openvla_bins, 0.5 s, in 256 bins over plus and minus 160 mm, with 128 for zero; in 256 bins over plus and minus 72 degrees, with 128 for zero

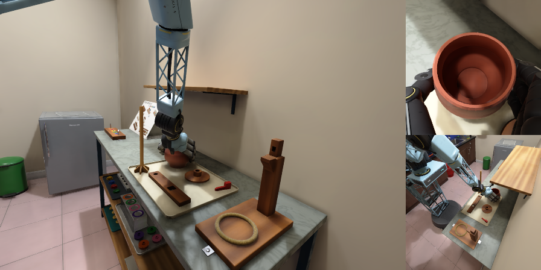R -125 92 911, 0 52 85, 100 8 -4, 128, tips 0 -77 176, 30 68 178, 0 74 178, -30 69 178. Camera 377, 7 -97 -23

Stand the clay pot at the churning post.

130 103 122 128 128 128 189 128 128 128 128 128 128 128 128 128 128 128 128
